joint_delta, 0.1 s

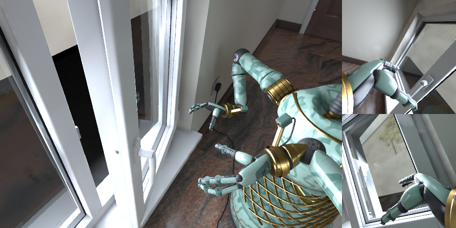R joints 139 77 -38 137 -80 90 26, 318 -260 459, 80 57 -19, 60 -70 38, 81, tips 13 -10 103, 18 89 104, 3 90 105. L joints 114 44 94 133 43 87 -11, 447 74 663, 71 -65 -28, -66 -75 7, 81, tips 13 10 103, 18 -89 104, 3 -89 105. Torso joints 171. Camera 621 328 1065, -22 -71 -67, -97 25 4

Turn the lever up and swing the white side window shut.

R503492494505501507502500 L502501504498504500496500 T493
